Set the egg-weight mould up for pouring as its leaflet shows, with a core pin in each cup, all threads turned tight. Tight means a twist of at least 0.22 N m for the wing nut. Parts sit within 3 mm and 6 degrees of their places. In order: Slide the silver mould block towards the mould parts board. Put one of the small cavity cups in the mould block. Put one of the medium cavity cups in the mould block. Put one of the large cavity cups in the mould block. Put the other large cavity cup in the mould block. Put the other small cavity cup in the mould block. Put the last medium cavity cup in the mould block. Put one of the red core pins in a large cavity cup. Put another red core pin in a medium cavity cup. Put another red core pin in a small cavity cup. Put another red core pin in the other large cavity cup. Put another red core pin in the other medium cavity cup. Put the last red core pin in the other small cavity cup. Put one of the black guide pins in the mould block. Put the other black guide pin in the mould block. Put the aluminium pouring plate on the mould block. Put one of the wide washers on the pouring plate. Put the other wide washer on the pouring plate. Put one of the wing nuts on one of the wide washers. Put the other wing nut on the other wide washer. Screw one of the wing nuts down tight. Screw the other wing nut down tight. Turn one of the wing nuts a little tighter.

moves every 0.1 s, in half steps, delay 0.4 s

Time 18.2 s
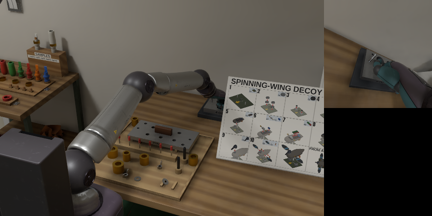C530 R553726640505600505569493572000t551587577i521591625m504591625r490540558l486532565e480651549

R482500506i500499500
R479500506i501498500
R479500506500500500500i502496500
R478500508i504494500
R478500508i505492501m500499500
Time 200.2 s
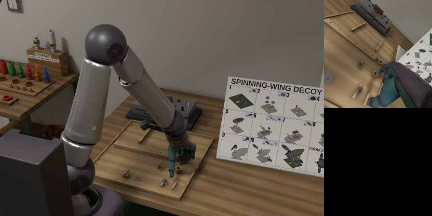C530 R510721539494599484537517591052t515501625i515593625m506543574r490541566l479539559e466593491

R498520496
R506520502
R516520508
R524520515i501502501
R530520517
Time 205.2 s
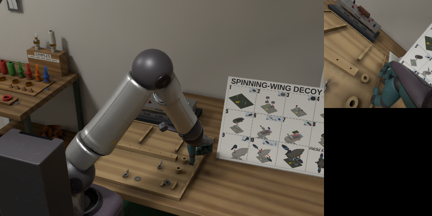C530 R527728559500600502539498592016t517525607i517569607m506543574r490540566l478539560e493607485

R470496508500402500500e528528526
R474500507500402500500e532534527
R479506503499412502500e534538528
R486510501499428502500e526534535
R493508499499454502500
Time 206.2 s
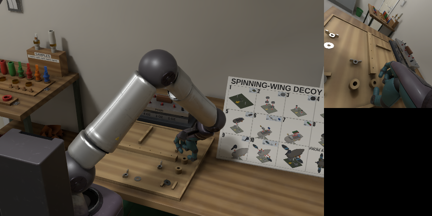C530 R519728563499600501438498579016t517525607i517569607m506543574r490540566l478539560e496613499

R495498491500538500500
R493496484500562500500
R489494478500580500500
R488494474500592500500e456454456
R486494473500598500500e457456451
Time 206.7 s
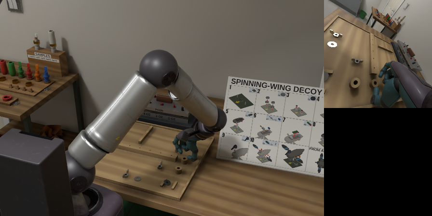C530 R518728563499600501438498578016t517525607i517569607m506543574r490540566l478539560e497613500

R486494473500596500500e465464448
R488494474501592498500
R491496477498578499500e492484441
R491498477497560500500e491488464
R491500480496546502500e470482508
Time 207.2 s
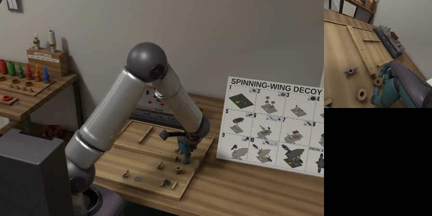C530 R516727559499600502489498599016t517525607i517569607m506543574r490540566l478539560e490606493

R490500484499538502500e446476546
R493500489500536500500
R495496491501538498500
R496494489500546500500
R496494486500554500500
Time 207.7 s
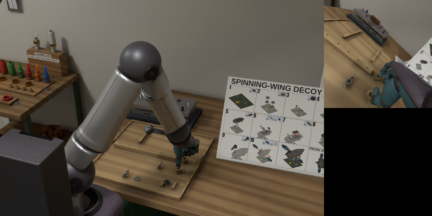C530 R515727555500600501534499594016t517525607i517569607m506543574r490540566l478539560e486602485

R494494485498562499500
R494496485500566497500
R494496485500568497500
R494498485501570498500
R494500485500572500500
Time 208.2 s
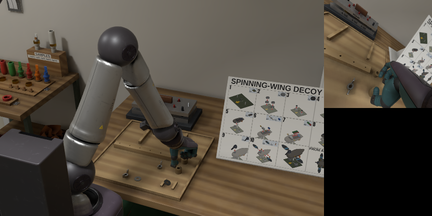C530 R513727553500600501560499580016t517525607i517569607m506543574r490540566l478539560e472597499

R494502485500576500500
R496504489498576499500
R497506495500570497500
R497504497500554497500
R498502499500534497500
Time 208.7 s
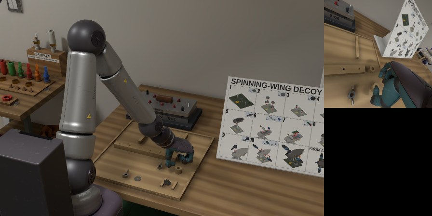C530 R512727550500600500589500545016t517525607i517569607m506543574r490540566l478539560e450599516

hold
hold
hold
hold
R501500498
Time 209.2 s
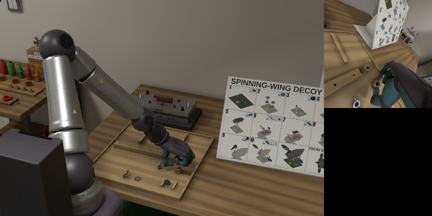C530 R512728549501600500600499508016t517525607i517569607m506543574r490540566l478539560e426611533

hold
hold
R504502498
hold
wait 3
R501498496502484501500
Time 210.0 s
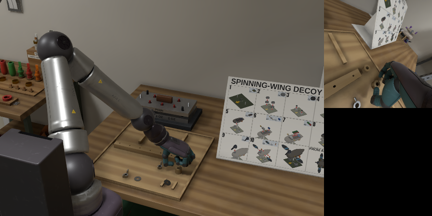C530 R512728549501600499600499506016t517525607i517569607m506543574r490540566l478539560e424613534

R502498494502468501500
R504498493502446501500
R505498491502430501500e643426406
R506496492503420500500e652436395
R505496494503416500500e642452395
R504494495503422500500
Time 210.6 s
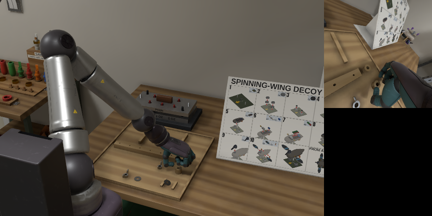C530 R512728549501600499599499512016t517525607i517569607m506543574r490540566l478539560e428610532

R501496496503432500500
R501496496503454500500
R500498497502474501500
hold
hold
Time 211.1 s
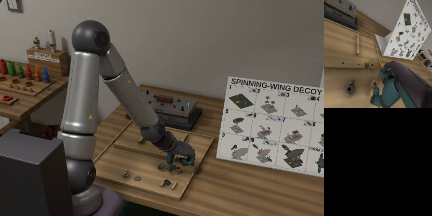C530 R513728548501600500581499558016t517525607i517569607m506543574r490540566l478539560e455598515

hold
hold
hold
hold
R498498496
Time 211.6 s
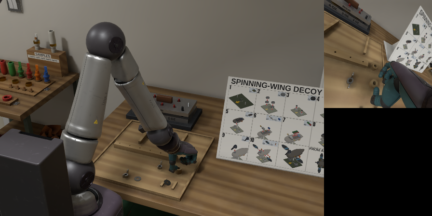C530 R513728548501600501568499574016t517525607i517569607m506543574r490540566l478539560e464597506

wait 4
R490498481499490502500
R478498461495480503500
R463496438491470508500
R455496423487462510500
R450498417484456510500
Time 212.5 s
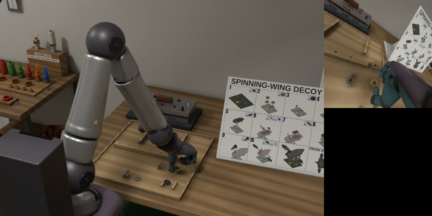C530 R513728547501600501568499574016t517525607i517569607m506543574r490540566l478539560e464597506

R451500418484452510500
R458512429485460508500
R470528449
R480536471
R490532487
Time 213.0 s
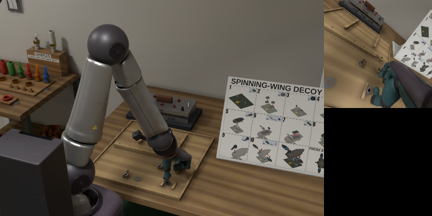C530 R506727535496600493550508586016t517525607i517569607m506543574r490540566l478539560e467594493

R499522494
R504514495
R507508495
R507508495i499501502
R508508494
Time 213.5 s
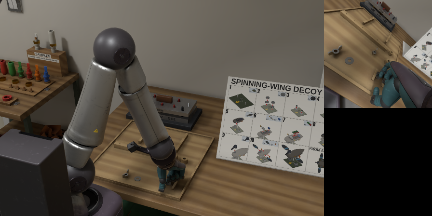C530 R501732527494599487537514592016t517525607i517569607m506543574r490540566l478539560e471595488

Ri499502503
R503502497i499503504
R503496497i499504504
R503488503503500497500i499505504
R506480515509498495500
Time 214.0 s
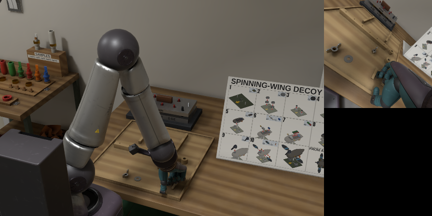C530 R502733526495599488537513592015t517525607i518567606m506543574r490540566l478539560e473596489

R505480525518498494500i499504502
R506484534523496491500i500500499
R507490526522498492500i500498498
hold
R502498507508500496500
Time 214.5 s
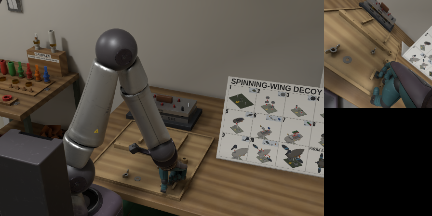C530 R503731527496599490536510593017t517525607i517571610m506543574r490540566l478539560e472595488

hold
hold
hold
hold
hold
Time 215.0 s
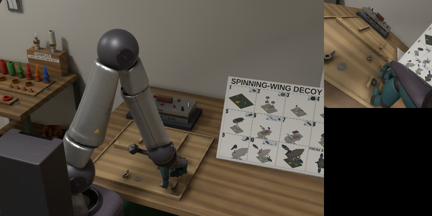C530 R504730532500600501535499594017t517524607i517570608m506543574r490540566l478539560e473596489

R499504502500502500500
R497508503500504500500
R496512505500506500500
R496512505500506500500
R497514503
R499514502500504500500
R500516500
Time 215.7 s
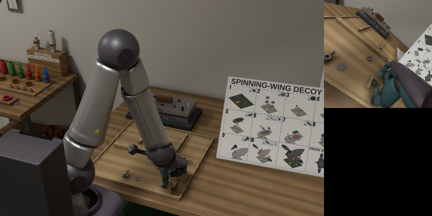C530 R504730533500600502536498593017t517524607i517570608m506543574r490540566l478539560e474596490

R500514500
R500510500
R498506499
hold
R498498499
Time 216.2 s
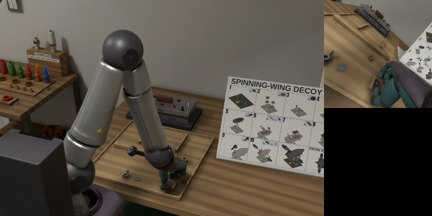C530 R503733533500600501539499592017t517524607i517570608m506543574r490540566l478539560e476598493

hold
Rt500501500
hold
R500500497
hold
Rt501504500i501495500
hold
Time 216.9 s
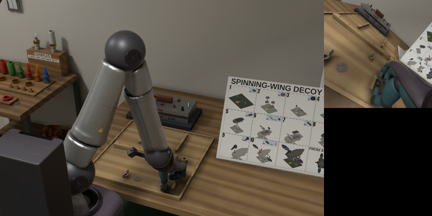C530 R503734533500600501539499592016t517525606i517569608m506543574r490540566l478539560e477598494

Ri501495500
Rt500502500i500495500
Rt500502500i500495500
Rt500498500i500499500
Rt500501498i501498498m500500499r500501499l501500499
Rt500503498i501497498m500500497r500500497l501500497
R500502500t500504499i500496499
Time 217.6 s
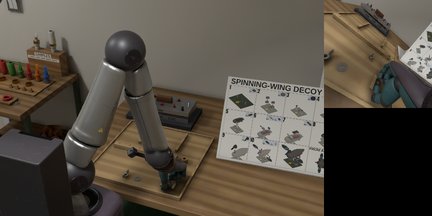C530 R503734533500600501539499592009t518529607i518564608m506543574r490540566l478539560e477598494

Rm500500497r500500497l501500497
Rm500500497r500500497l500500497
Ri501495498m500500497
Rm500500497r500500497l500501498
hold
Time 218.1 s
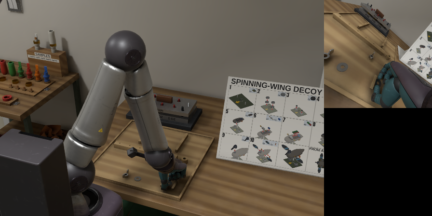C530 R503734533500600501539499592009t518529606i518563608m506543571r491540563l479539557e477598494

Rm500500497r499501498l500501498
hold
hold
R499476504m500501499r500502499l500501499
R496450515
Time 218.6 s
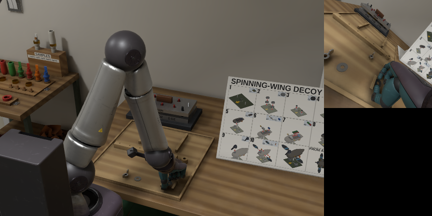C530 R503734533500600501539499592008t518530607i518562608m506543567r491540559l479540554e477598494

R488424549500496500500
R478416589500492500500
R471430629498488499500
R466448654500486500500
R463466667500486500500
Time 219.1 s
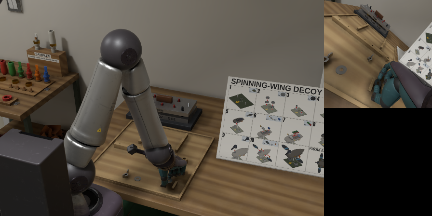C530 R503731535500600501539499592009t518529607i518562608m506544564r490542557l478541552e474597492

R462476668501486498500e550526537
R464482660501486498500e581538528
R465484648503488500500e595548524
R468484642502488501500e597558531
R466482651503488500500e588566550
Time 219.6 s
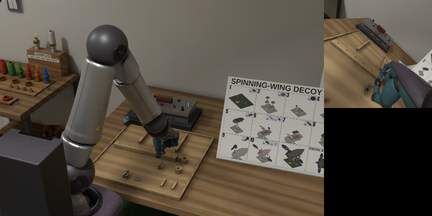C530 R497719560500600501531499595009t518529607i518562608m506544564r490542557l478541552e467594491

R462480661502486501500e576572571
R460482667503486500500e563580586
R460482670502486501500e549586598
R460484670501486498500e537592606
R459482671501486498500
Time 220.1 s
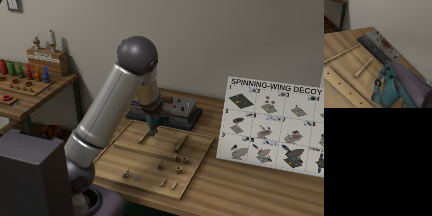C530 R491717590501600501523499597009t518529607i518562608m506544564r490542557l478541552e484603497

R459484671501486498500
R460484670502486501500
R462484668502486501500
R464490652503486500500
R470502623501488498500
